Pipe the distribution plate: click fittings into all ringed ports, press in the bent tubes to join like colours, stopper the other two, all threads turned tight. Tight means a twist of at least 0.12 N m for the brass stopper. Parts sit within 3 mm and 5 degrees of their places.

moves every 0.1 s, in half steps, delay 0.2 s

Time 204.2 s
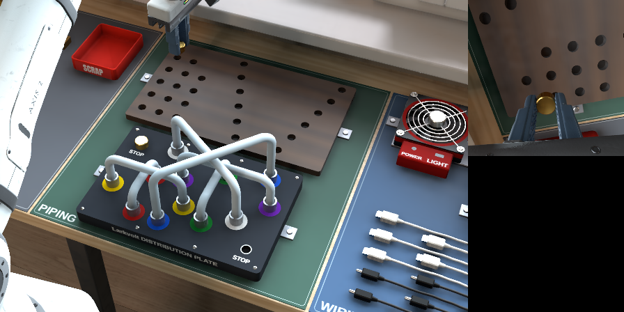C548 R468723515500600500456500410021e447613436

R530468400497468500500
R530468400499468501500
R530470400500470500500
R530468400499470499500
R530468400499468499500
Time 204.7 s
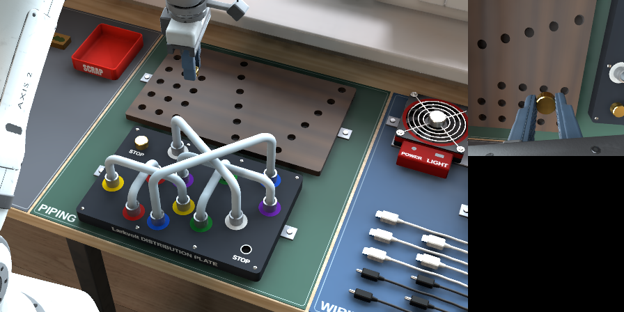C548 R476715487500600501485500401021e450593420

R530470400497468500500
R530470400499468501500
R529468401500468500500
R529468401499470499500
R530470400499470499500
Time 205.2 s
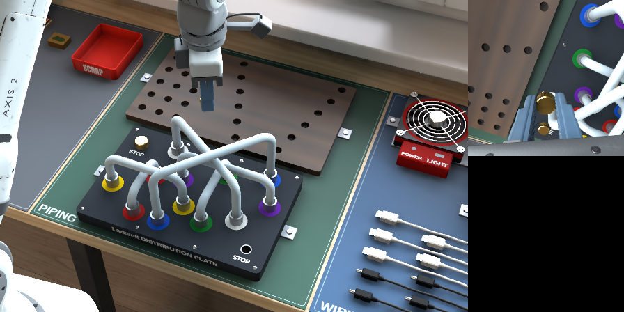C548 R485707460500600501515501401021e452580401

R532472401497468500500
R533478400497468500500
R530492400499468499500
R529516404500468500500
R527540413499470501500
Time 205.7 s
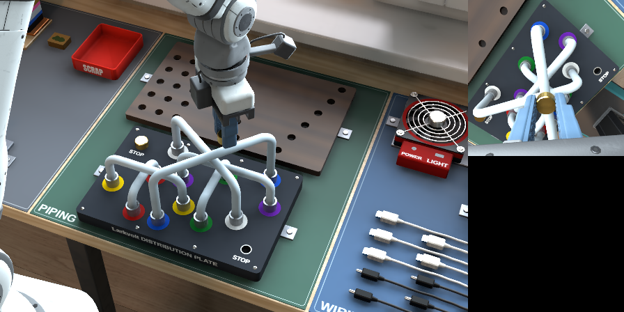C548 R493700433500600500544500410021e451572384

R523568431499470499500
R517588450499468499500
R510594468499468499500
R505590483500472500500
R501568493500480500500
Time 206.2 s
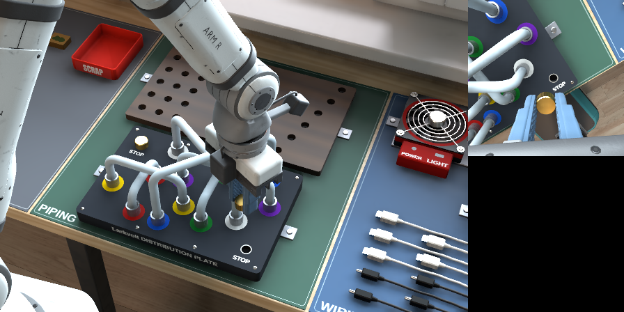C548 R499716414500600500568500427021e465578386

R500542497500488500500
R500520500
hold
hold
hold
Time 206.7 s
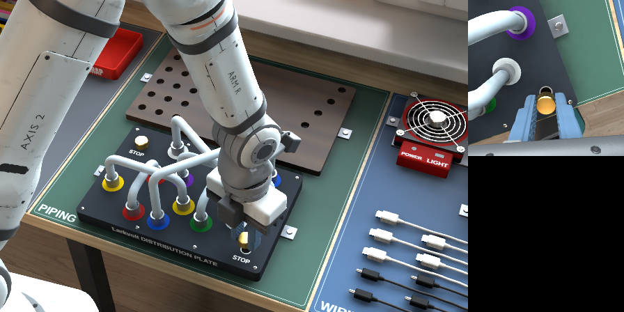C548 R499730412500600500577500437021e472584391

R500506500
R501512501
R501514501
R500510500
R500508500
R500506500500502500500
